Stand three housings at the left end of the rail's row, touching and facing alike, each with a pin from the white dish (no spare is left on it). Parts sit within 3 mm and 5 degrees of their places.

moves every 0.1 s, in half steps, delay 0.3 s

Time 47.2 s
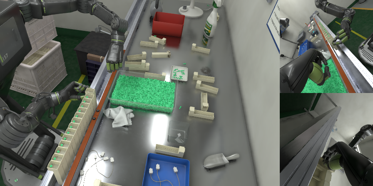C544 R450698443599494485515501599000t515541624i523554625m506553625r490543556l478542551e402661360 L472687472500600500519500598000t518463606i519445608m506456566r490458559l479459553e432636552

R497502497
R497504497
R497504497
R497502499
R497502499
R498502501e493508498
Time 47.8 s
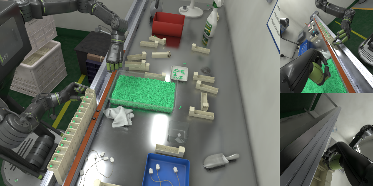C544 R450699442599495485515501599000t515541624i523554625m507553625r490543556l478542551e402662359 L472687472500600500519500598000t518463606i519445608m506456566r490458559l479459553e432636552

R498504501e487514494
R497504499e487514494
R497498499e503498501
Rt502512496i499495498e506494504
hold
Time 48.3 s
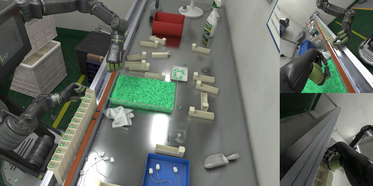C544 R450700442599494485515501599000t514541624i523553625m507553625r490543556l478542551e400664359 L472687472500600500519500598000t518463606i519445608m506456566r490458559l479459553e432636552

hold
hold
hold
Rt502510497m499494497
Rt501504499i500498500m500498499
Rt500499500i500501500m500501500
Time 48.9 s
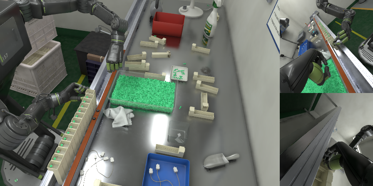C544 R450700442599494485515501599000t515541624i523553625m507553625r490543556l478542551e400664359 L472687472500600500519500598000t518463606i519445608m506456566r490458559l479459553e432636552

Rt500497500i500503500m500503500
Rt500496500i500504500m500504500
hold
Rm500503500r500498502l500499502
Rt500499500r500499504l500499503
Rt500499500i500501500r500497504l501498506
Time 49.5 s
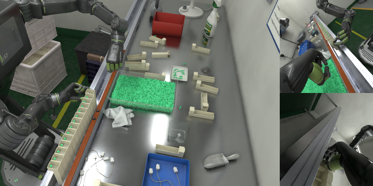C544 R450700442599495485515501599003t515538624i523556625m506556625r490543556l478542551e400664359 L472687472500600500519500598000t518463606i519445608m506456566r490458559l479459553e432636552

Rr500499506l501499504
Rr500500504l500500503
Rr500500504l500500502
hold
Rr500500502l500500501
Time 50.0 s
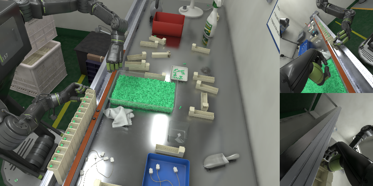C544 R450700442599494485515501599008t515535624i523558625m506559625r490540561l478540556e400664359 L472687472500600500519500598000t518463606i519445608m506456566r490458559l479459553e432636552

Rl501500501
R482496502r500500501
R462496505 L497496499
R450498507l500499501 L489486487497502486500
R448498508 L477474470492506471500
